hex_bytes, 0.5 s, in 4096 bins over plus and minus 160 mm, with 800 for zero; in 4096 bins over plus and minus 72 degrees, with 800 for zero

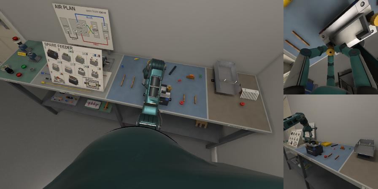R 50 677 488, -3 100 0, 16 0 -99, 21, tips 0 -20 153, 17 10 152, -15 9 152. Base. Camera 1688, 0 86 52, 100 0 0

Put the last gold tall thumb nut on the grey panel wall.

800800800800800800CC68007AA7FD84382F8057BC82D808800800800
